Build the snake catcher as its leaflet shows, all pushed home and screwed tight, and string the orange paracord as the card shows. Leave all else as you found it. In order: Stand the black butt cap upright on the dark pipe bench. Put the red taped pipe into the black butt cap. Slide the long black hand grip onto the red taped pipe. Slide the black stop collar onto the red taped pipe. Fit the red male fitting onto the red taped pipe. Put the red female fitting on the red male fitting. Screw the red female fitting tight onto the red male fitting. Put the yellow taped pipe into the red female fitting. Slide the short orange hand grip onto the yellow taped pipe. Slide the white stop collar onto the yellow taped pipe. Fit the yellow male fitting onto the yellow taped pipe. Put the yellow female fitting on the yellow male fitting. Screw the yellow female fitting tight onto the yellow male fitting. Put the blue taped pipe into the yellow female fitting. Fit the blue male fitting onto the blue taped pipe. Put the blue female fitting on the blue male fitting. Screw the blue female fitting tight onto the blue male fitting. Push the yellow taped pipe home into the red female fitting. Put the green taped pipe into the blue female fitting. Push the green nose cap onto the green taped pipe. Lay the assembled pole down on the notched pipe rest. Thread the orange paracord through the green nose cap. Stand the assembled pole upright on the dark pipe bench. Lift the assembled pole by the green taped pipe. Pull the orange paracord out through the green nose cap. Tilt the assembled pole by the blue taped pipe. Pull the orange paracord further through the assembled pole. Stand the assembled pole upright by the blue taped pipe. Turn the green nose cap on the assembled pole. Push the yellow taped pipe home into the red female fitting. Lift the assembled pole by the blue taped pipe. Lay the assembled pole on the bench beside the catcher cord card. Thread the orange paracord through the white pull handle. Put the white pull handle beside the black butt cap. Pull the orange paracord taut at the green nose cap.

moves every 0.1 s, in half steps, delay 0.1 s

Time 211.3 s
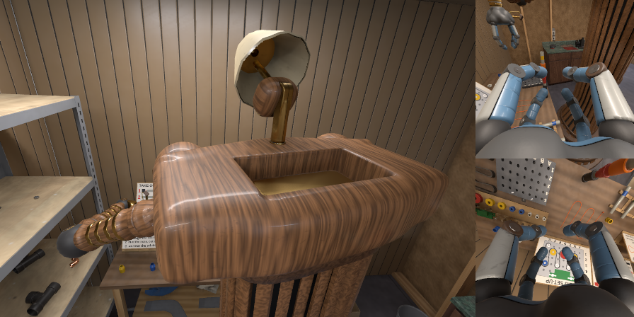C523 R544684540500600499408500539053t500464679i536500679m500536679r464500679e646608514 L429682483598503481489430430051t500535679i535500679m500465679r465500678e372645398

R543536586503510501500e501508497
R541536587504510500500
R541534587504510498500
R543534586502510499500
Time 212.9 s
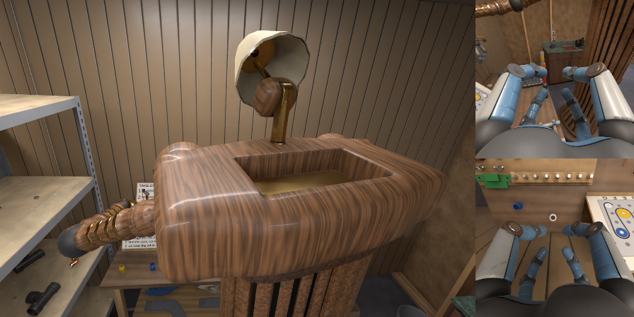C523 R580716616499600498424501565053t500464679i536500679m500536679r464500679e621620524 L429682483598503481489429430051t500535679i535500679m500465679r465500678e372645397

R504504509
hold
hold
hold
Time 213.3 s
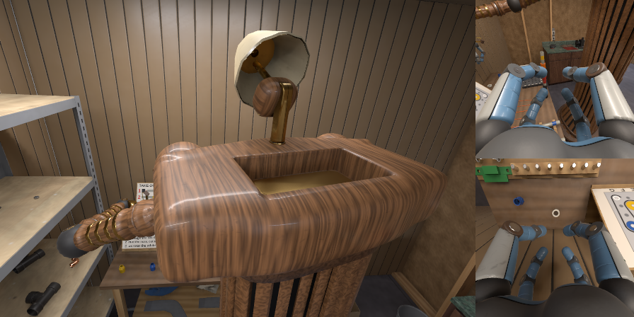C523 R581717619500600499424500565053t500464679i536500679m500536679r464500679e620621524 L429682483598503481489429430051t500535679i535500679m500465679r465500678e372645397

hold
hold
R497498497
R497498497
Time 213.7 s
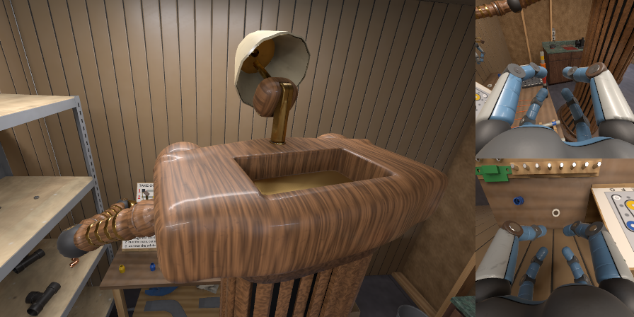C523 R581717619500600500424500565053t500464679i536500679m500536679r464500679e620621524 L429682483598503481489429430051t500535679i535500679m500465679r465500678e372645397

R498498496
hold
hold
hold
R501502497 L501502497
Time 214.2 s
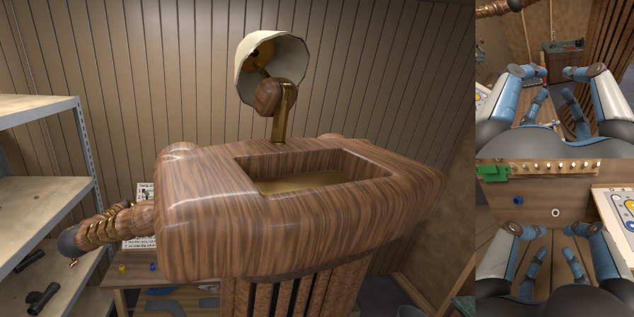C523 R581717619500600500424500565053t500464679i536500679m500536679r464500679e620621524 L429682483598503481489429430051t500535679i535500679m500465679r465500678e372645397

R501510497e485512505 L501510497e502512510
R500522496e486524504 L501522497e502524510
R501532497e486536504 L501532497e502534510
R501540497e485544505 L501540497e503542512
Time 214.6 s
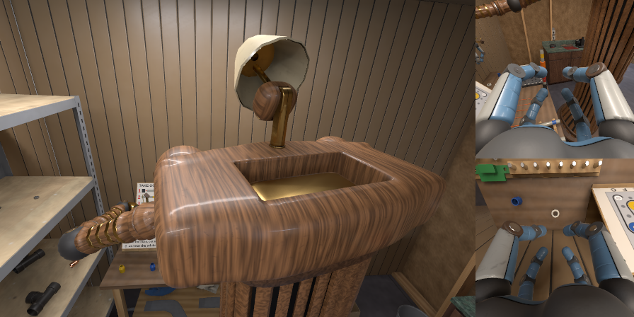C523 R581721619500600500424500565053t500464679i536500679m500536679r464500679e620623524 L429686483598503481489430430051t500535679i535500679m500465679r465500678e372648397

R501548497e482550504 L502550499e506548513
R501546497e484548503 L502548499e506546513
R501540497e486542504 L501540497e502542510
R501538497e486544504 L500540496e502542510
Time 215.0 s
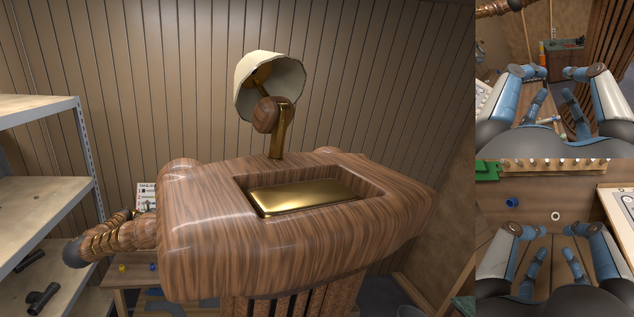C523 R581731619500600500424500565053t500464679i536500679m500536679r464500679e619633524 L429696483598503481489429430051t500535679i535500679m500465679r465500678e372658398

R501540497e486546504 L502540495e502542510
R500542496e486544504 L503540497e502542510
R501540497e486544504 L502540499e503542512
R501536497e486542504 L500538500e502540510
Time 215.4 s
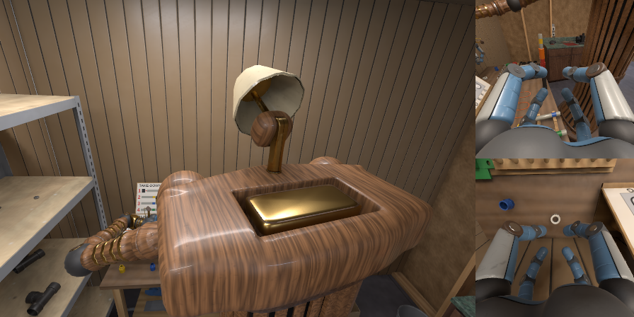C523 R581741619500600500424500565053t500464679i536500679m500536679r464500679e619643524 L429706483598503481489430430051t500535679i535500679m500465679r465500678e372667398

R501536497e486542504 L501538497e502540510
R501538497e486542504 L501538497e502540510
R501540497e486544504 L501540497e502542510
R501540497e486546504 L501540497e502544510
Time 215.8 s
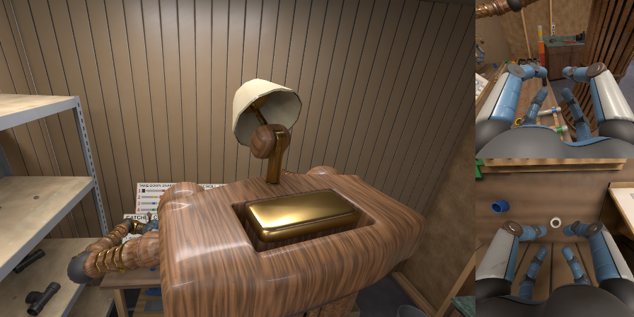C523 R581750619500600500424500565053t500464679i536500679m500536679r464500679e619652524 L429715483598503481489429430051t500535679i535500679m500465679r465500678e372676398

R501540497e486546504 L501540497e502544510
R501540497e486546504 L501542497e502542510
R501538497e488544503 L501540497e502542510
R501538497e488542503 L501538497e502542510
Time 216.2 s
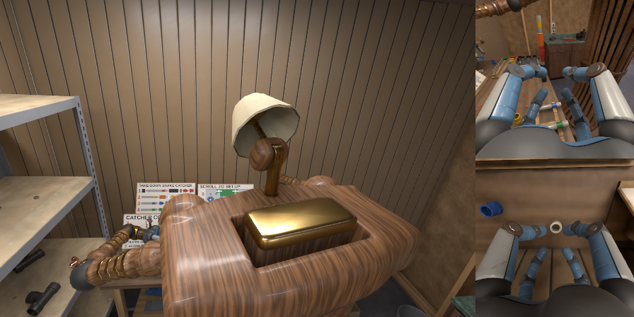C523 R581759619500600500424500565053t500464679i536500679m500536679r464500679e619661524 L429725483598503481489429430051t500535679i535500679m500465679r465500678e372686398

R501534497e489540505 L501534497e501540508
R501526497e491536504 L501526497e499534507
R501514497e491524504 L501514497e499520507
hold
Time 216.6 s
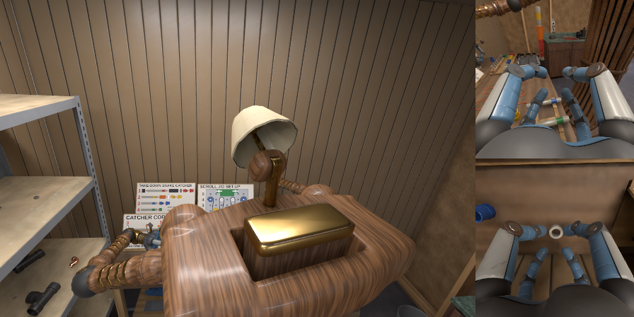C523 R581766619500600500424500565053t500464679i536500679m500536679r464500679e619670524 L429731483598503481489429430051t500535679i535500679m500465679r465500678e372694397

hold
hold
hold
L502500499
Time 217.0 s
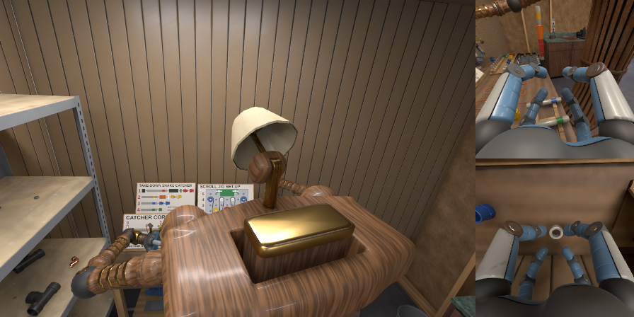C523 R581766619500600500424500565053t500464679i536500679m500536679r464500679e620670524 L429731483598503481489429430051t500535679i535500679m500465679r465500678e371695397

R501502497t500501500i499500500m500499500r501500500
R499510498t500505499i493500498m500493498r506500498
R497522499t500501500i499500500m500499500r501500500
R497534499
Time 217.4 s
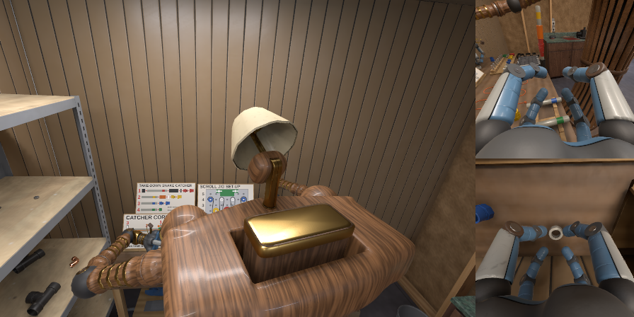C523 R580769619500600500424500565046t500467678i532500678m500533678r467500678e618672524 L429732483598503481489429430051t500535679i535500679m500465679r465500678e372695397

R497538499502502499500
R496532500
R497522499
R499508498
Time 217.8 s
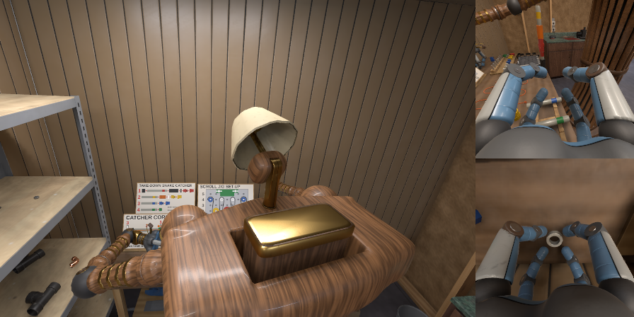C523 R580776619500600500425500566050t500465679i535500679m500535679r465500679e614676524 L429732483598503481489429430051t500535679i535500679m500465679r465500678e372695397

R501500497
hold
hold
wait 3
R503496497
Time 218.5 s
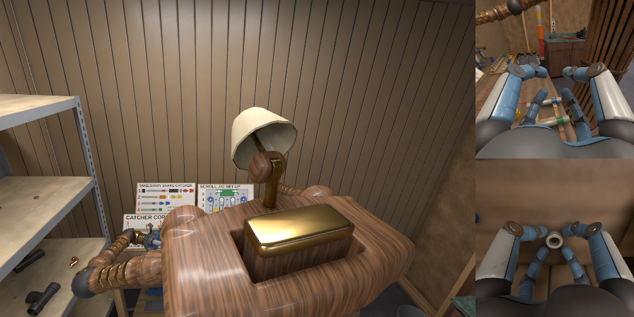C523 R580777619500600500425500566050t500465679i535500679m500535679r465500679e614676524 L429732483598503481489429430051t500535679i535500679m500465679r465500678e372695397

hold
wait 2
Rt500504500i497500500m500496500r503500500
Rt500505500i496500500m500495500r504500500
Ri495500500r504500500
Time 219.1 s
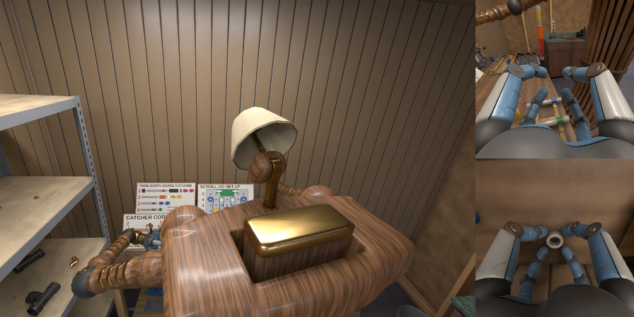C523 R580777619500600500425500566047t500467679i534500679m500533679r466500679e614676524 L429732483598503481489429430051t500535679i535500679m500465679r465500678e372695397

Rt500505500i495500500m500495500r504500500
Rt500505500i495500500m500495500r504500500
Rt500505500i495500500m500495500r504500500
Rt500505500i495500500m500495500r505500500
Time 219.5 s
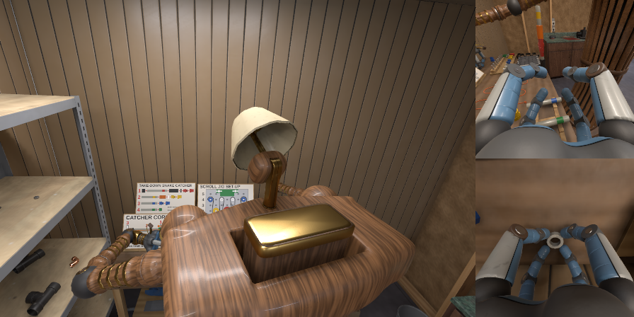C523 R580777619500600500425500566035t500473679i528500679m500528679r471500679e614676524 L429732483598503481489429430051t500535679i535500679m500465679r465500678e372695397

Rt500499500i499500500m500499500r505500500
Rt500499499m500500499r505500500
R499500498t500503499i496500498m500496498r502500499
Rt500507497i491500496m500491496r506500496
